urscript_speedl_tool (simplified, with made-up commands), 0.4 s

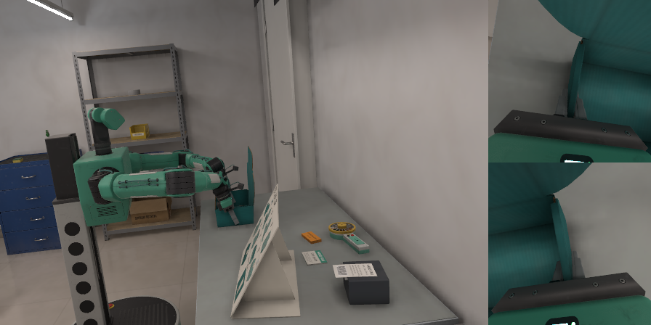R -93 625 1699, 33 94 2, 7 -1 -100, 9. L -112 610 1968, 37 93 3, 7 1 -100, 9. Base. Camera 647, -2 21 98, 100 9 0

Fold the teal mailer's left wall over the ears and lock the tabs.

right: speedl(in_tool([0.000, 0.000, -0.001, 0.00, 0.00, 0.00]), a=5)
right: rq_move(236)
left: speedl(in_tool([-0.012, -0.001, 0.026, 0.00, 0.00, 0.01]), a=5)
left: rq_move(238)
set_base([0.000, 0.000, 0.000])
